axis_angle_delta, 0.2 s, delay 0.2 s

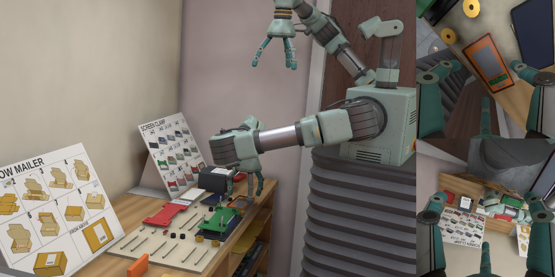R 382 1 512, 0 0 -100, 0 100 0, 142, tips 0 -82 147, 71 41 147, -71 41 147. L 436 68 52, 0 1 -100, 99 15 1, 99, tips 0 58 147, 50 -29 146, -50 -29 146. Base. Camera -282 1517 577, 51 -84 -20, -85 -53 6

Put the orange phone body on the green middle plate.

right position: 0.0 0.0 0.0; rotation: -0.46 0.89 0.01 0.1
left position: 0.0 0.1 -0.3; rotation: -0.64 -0.76 0.08 0.2; gripper: 10.0; thumb: 0.0 0.0 0.0; index: 0.0 0.0 0.0; middle: 0.0 0.0 0.0
base: 0.0 0.0 0.0
